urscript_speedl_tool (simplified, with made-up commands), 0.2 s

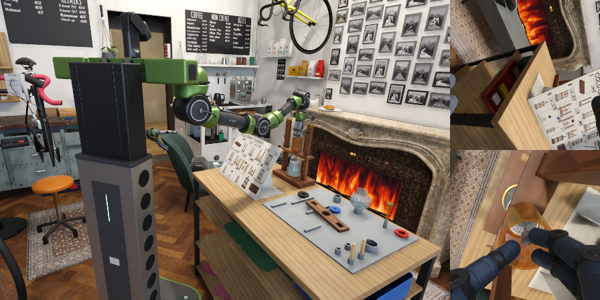R 441 373 1471, -6 100 -6, -52 -8 -85, 8, tips 0 -13 146, 12 12 147, -12 13 147. L -350 474 1646, 87 40 30, 48 -84 -26, 126, tips 0 75 145, 12 -74 147, -12 -74 147. Base. Camera 657, 1 31 95, 100 -2 0

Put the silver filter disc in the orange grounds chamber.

right: speedl(in_tool([0.001, 0.004, -0.007, 0.00, 0.00, 0.00]), a=5)
right: rq_move(225)
right: set_thumb([0.000, -0.006, 0.000])
right: set_index([0.000, 0.000, 0.000])
right: set_middle([0.000, 0.000, 0.000])
left: speedl(in_tool([0.000, 0.000, 0.000, 0.00, 0.00, 0.00]), a=5)
left: rq_move(0)
left: set_thumb([0.000, 0.000, 0.000])
left: set_index([0.000, 0.000, 0.000])
left: set_middle([0.000, 0.000, 0.000])
set_base([0.000, 0.000, 0.00])
